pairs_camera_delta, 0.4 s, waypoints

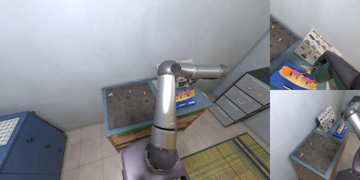R 439 -58 769, 0 62 78, -28 -75 60, 1, tips 15 35 123, 16 57 125, 7 45 63, -10 43 56, -22 42 51. Base. Head -16 47. Camera 812, 0 -67 -74

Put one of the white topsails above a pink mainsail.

position x=+0 y=+5 z=+4 grip=-1 thumb thumb_x=+2 thumb_y=+14 thumb_z=-5 index index_x=+2 index_y=-15 index_z=-6 middle middle_x=+0 middle_y=-1 middle_z=+0 ring ring_x=+0 ring_y=-1 ring_z=+0 little little_x=+0 little_y=+0 little_z=+0 | base forward=+0 left=-1 turn_left=+0.0
